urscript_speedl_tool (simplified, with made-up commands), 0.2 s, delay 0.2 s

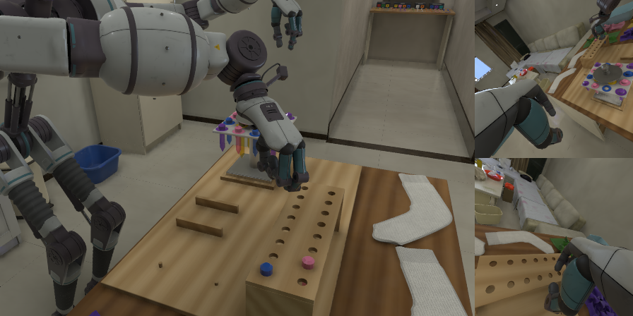R 77 373 617, 1 100 -2, 47 -2 -88, 16, tips 24 32 133, 25 84 136, 9 54 92. L 160 226 1294, 1 100 0, -63 1 78, 17, tips 22 -32 153, 23 -85 155, 9 -54 93. Base. Camera 571, 0 45 89, 100 1 0

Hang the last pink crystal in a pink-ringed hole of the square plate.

right: speedl(in_tool([-0.052, 0.248, 0.086, 0.00, -0.01, 0.14]), a=5)
right: rq_move(220)
right: set_thumb([0.000, 0.000, 0.000])
right: set_index([0.000, 0.000, 0.000])
right: set_middle([0.000, 0.000, 0.000])
left: speedl(in_tool([0.000, 0.000, 0.000, 0.00, 0.00, 0.00]), a=5)
left: rq_move(219)
left: set_thumb([0.000, 0.000, 0.000])
left: set_index([0.000, 0.000, 0.000])
left: set_middle([0.000, 0.000, 0.000])
set_base([0.000, 0.000, 0.00])
